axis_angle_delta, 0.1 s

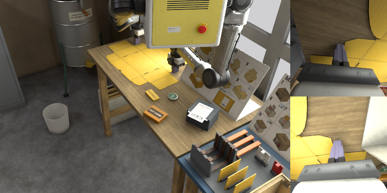R 284 -52 16, -1 0 -100, -86 -51 1, 0. L 620 148 16, -1 0 -100, -86 -51 1, 0. Base. Camera -1152 250 1059, 76 -7 -65, -8 -100 1

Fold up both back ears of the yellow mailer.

right position: 0.1 0.0 -0.7; rotation: 0.38 -0.90 0.21 0.1; gripper: 0.0
left position: 0.1 0.1 -0.7; rotation: 0.27 -0.96 0.11 0.1
base: 0.0 0.0 0.0
